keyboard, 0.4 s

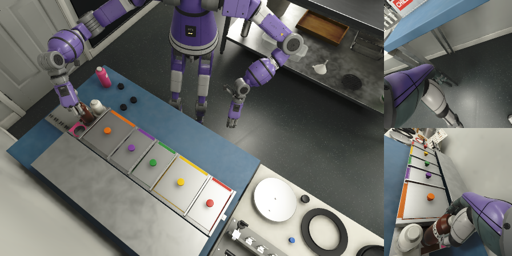R -466 873 527, -1 100 1, 35 2 -94, 41, tips 15 16 124, 24 72 125, 6 73 125, -11 43 56. L 258 1144 655, 4 97 24, 16 -25 96, 96, tips 15 12 123, 21 -106 124, 4 -106 125, -13 -107 122. Base. Camera 1894, 3 89 45, 100 -3 0

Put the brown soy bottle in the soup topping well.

R> d1 f31 x15 thumb 2 0 0
